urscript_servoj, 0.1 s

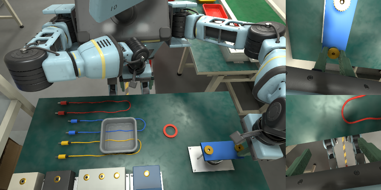R joints 144 6 -93 122 105 -79 115, 305 33 47, 0 1 -100, 0 -100 -1, 110. L joints 149 39 -106 69 107 -95 110, 628 323 134, 1 0 -100, -99 14 -1, 26. Torso joints 264. Base. Camera 740 -3 644, -55 8 -83, 11 99 2
servoj([2.5206, 0.1022, -1.6260, 2.1344, 1.8374, -1.3752, 1.9997]) # right
rq_move(0) # right
servoj([2.6042, 0.6890, -1.8469, 1.2049, 1.8651, -1.6660, 1.9197]) # left
rq_move(195) # left
set_torso([0.264])
set_base([0.000, 0.000, 0.0000])

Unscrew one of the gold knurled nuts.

servoj([2.5185, 0.1026, -1.6285, 2.1357, 1.8346, -1.3732, 2.0003]) # right
servoj([2.6291, 0.6824, -1.8985, 1.2084, 1.9021, -1.6429, 2.4300]) # left
rq_move(255) # left
set_torso([0.265])
set_base([0.000, 0.000, -0.0001])
